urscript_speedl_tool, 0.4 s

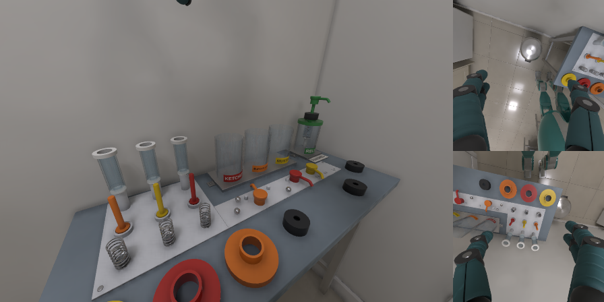R -97 -95 166, 0 100 0, -71 0 -70, 119, tips 0 -69 146, 12 67 147, -12 67 147. L -475 -76 -24, 0 100 0, 71 0 70, 126, tips 0 75 145, 12 -74 147, -12 -74 147. Base. Head -45 24. Camera 293, 0 41 91, 100 0 0

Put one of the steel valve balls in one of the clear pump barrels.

speedl(in_tool([-0.023, -0.102, 0.090, 0.00, 0.00, 0.02]), a=5) # right
rq_move(73) # right
set_thumb([0.000, 0.016, 0.000]) # right
set_index([0.000, -0.030, 0.000]) # right
set_middle([0.000, -0.030, 0.000]) # right
speedl(in_tool([0.000, 0.000, 0.000, 0.00, 0.00, 0.00]), a=5) # left
rq_move(0) # left
set_thumb([0.000, 0.000, 0.000]) # left
set_index([0.000, 0.000, 0.000]) # left
set_middle([0.000, 0.000, 0.000]) # left
set_base([0.000, 0.000, 0.000])
set_head([0.00, 0.00])
